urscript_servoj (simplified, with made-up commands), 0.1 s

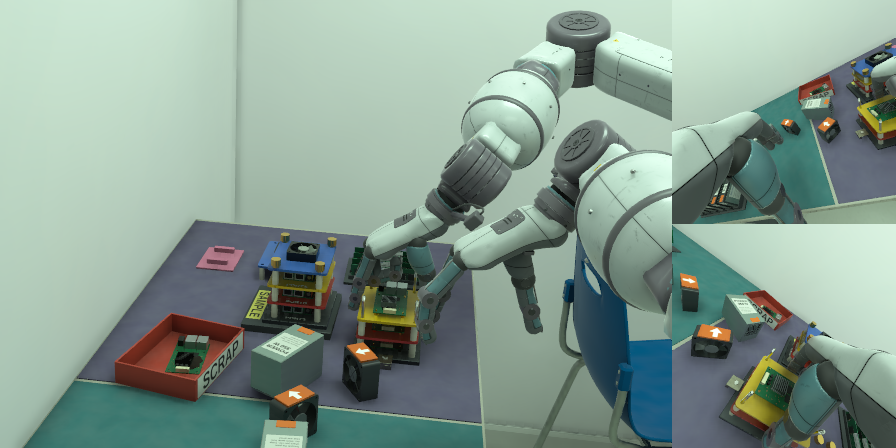R joints -36 115 54 122 52 -65 84, 692 -329 70, -3 -2 -100, 96 -27 -2, 67, tips 22 0 154, 22 119 156, 9 56 79. L joints 119 29 -83 123 54 -97 90, 641 -50 179, 0 0 -100, -100 0 0, 119, tips 22 14 152, 30 -130 154, 6 -130 154. Torso joints 368. Camera 1000 915 695, -15 -92 -36, -99 15 5
right: servoj([-0.6249, 2.0133, 0.9356, 2.1249, 0.9003, -1.1275, 1.4638])
right: rq_move(112)
right: set_thumb([0.022, 0.000, 0.154])
right: set_index([0.022, 0.119, 0.156])
right: set_middle([0.009, 0.056, 0.079])
left: servoj([2.0820, 0.5048, -1.4450, 2.1478, 0.9437, -1.7010, 1.5625])
left: rq_move(0)
left: set_thumb([0.022, 0.014, 0.152])
left: set_index([0.030, -0.130, 0.154])
left: set_middle([0.006, -0.130, 0.154])
set_torso([0.368])

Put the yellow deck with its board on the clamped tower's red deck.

right: servoj([-0.5889, 1.9998, 0.9678, 2.1336, 0.9568, -1.1628, 1.4196])
right: rq_move(70)
right: set_thumb([0.022, -0.017, 0.150])
right: set_index([0.022, 0.130, 0.152])
right: set_middle([0.009, 0.056, 0.086])
left: servoj([2.0838, 0.5049, -1.4435, 2.1488, 0.9452, -1.7024, 1.5626])
set_torso([0.367])
